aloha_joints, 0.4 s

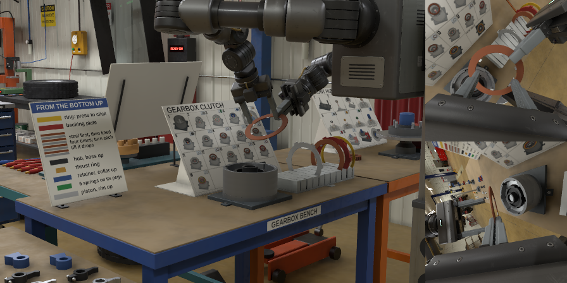R joints 80 37 -104 118 -17 0 -19, 439 4 1062, 0 86 -50, 0 -50 -86, 2. L joints 95 34 -101 122 -51 0 117, 439 76 1064, 0 -50 -87, -87 -43 25, 70. Torso joints 845. Camera -720 1420 1268, 71 -69 -16, -70 -71 0
[1.649, 0.591, -1.765, 2.132, -0.888, 0.000, 2.046, 0.63, 1.402, 0.640, -1.817, 2.058, -0.304, 0.001, -0.330, 0.02, 0.845]

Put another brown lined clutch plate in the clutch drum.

[1.594, 0.546, -1.777, 2.094, -0.870, -0.051, 2.024, 0.63, 1.398, 0.642, -1.816, 2.061, -0.300, 0.002, -0.328, 0.00, 0.845]
